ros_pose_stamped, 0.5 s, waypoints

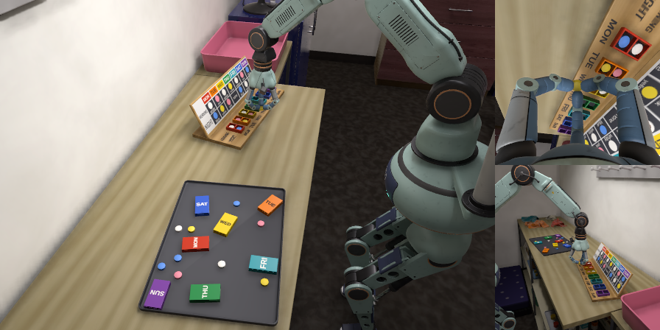R 502 -188 73, 0 1 -100, 96 -29 0, 12, tips 0 -15 133, 12 7 133, -11 6 132. Base. Camera 305 907 741, 17 -75 -64, -98 -22 0
pose: {position: {x: 0.5019, y: -0.1883, z: 0.0727}, orientation: {x: -0.803, y: -0.596, z: -0.004, w: 0.004}}
gripper: {position: 0.0116}
thumb: {thumb_x: 0.0000, thumb_y: -0.0149, thumb_z: 0.1327}
index: {index_x: 0.0121, index_y: 0.0074, index_z: 0.1329}
middle: {middle_x: -0.0107, middle_y: 0.0062, middle_z: 0.1324}
base: {forward: 0.0000, left: 0.0000, turn_left: 0.000}

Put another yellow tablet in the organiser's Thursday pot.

pose: {position: {x: 0.5468, y: -0.2689, z: 0.0444}, orientation: {x: -0.803, y: -0.596, z: -0.002, w: 0.001}}
gripper: {position: 0.0000}
thumb: {thumb_x: 0.0000, thumb_y: -0.0120, thumb_z: 0.1307}
index: {index_x: 0.0081, index_y: 0.0045, index_z: 0.1298}
middle: {middle_x: -0.0068, middle_y: 0.0042, middle_z: 0.1303}
